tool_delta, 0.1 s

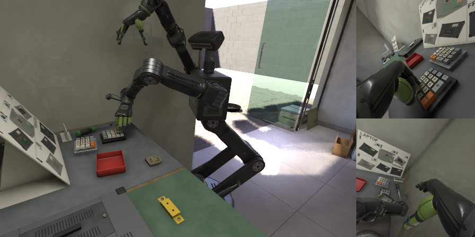R -209 6 951, 0 100 0, -99 0 -12, 96, tips 15 -12 123, 21 106 124, 4 106 125, -13 107 122, -28 104 102. L -272 412 847, -6 93 -37, -8 36 93, 0, tips 21 -44 80, 17 -47 124, 6 -44 74, -10 -40 66, -23 -39 60. Base. Camera 456, 2 37 93, 100 -4 0

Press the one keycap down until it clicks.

R500501501500500500500t500500500 L498502506499499500500t501500501i499498501m500500500r500500501l500500500 B500500500
